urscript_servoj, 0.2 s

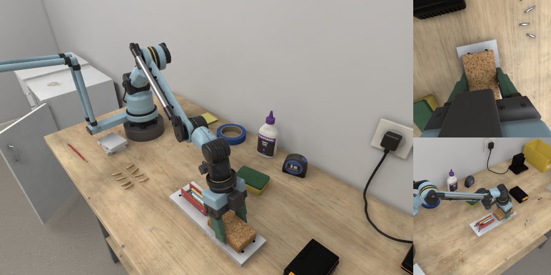R joints 11 56 116 3 76 -11, 576 -98 36, 25 0 -97, 0 -100 0, 63. Camera 856 -410 596, -62 54 -57, 66 75 -2
servoj([0.1849, 0.9695, 2.0180, 0.0458, 1.3208, -0.1873])
rq_move(85)

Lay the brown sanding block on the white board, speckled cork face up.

rq_move(11)
